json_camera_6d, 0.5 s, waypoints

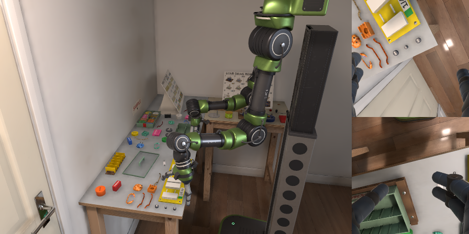R 120 119 1636, 0 90 43, -34 40 -85, 60, tips 0 -39 145, 12 38 146, -12 38 146. L 2 305 1117, -23 74 63, 64 60 -48, 126, tips 0 75 145, 12 -74 147, -12 -74 147. Base. Camera 893, -1 -91 -42
{"right": {"position": [0.120, 0.119, 1.636], "rotation": [0.940, 0.144, -0.309, -0.341, 0.403, -0.849], "gripper": 0.060, "thumb": [0.000, -0.039, 0.145], "index": [0.012, 0.038, 0.146], "middle": [-0.012, 0.038, 0.146]}, "left": {"position": [0.002, 0.305, 1.117], "rotation": [0.737, -0.288, 0.611, 0.636, 0.602, -0.483], "gripper": 0.126, "thumb": [0.000, 0.075, 0.145], "index": [0.012, -0.074, 0.147], "middle": [-0.012, -0.074, 0.147]}, "base": [0.000, 0.000, 0.000]}

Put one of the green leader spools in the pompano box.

{"right": {"position": [0.116, 0.121, 1.638], "rotation": [0.940, 0.140, -0.312, -0.342, 0.402, -0.849], "gripper": 0.060, "thumb": [0.000, -0.039, 0.145], "index": [0.012, 0.037, 0.146], "middle": [-0.012, 0.037, 0.146]}, "left": {"position": [-0.002, 0.305, 1.120], "rotation": [0.737, -0.290, 0.610, 0.638, 0.598, -0.486], "gripper": 0.126, "thumb": [0.000, 0.075, 0.145], "index": [0.012, -0.074, 0.147], "middle": [-0.012, -0.074, 0.147]}, "base": [0.100, -0.004, -0.041]}
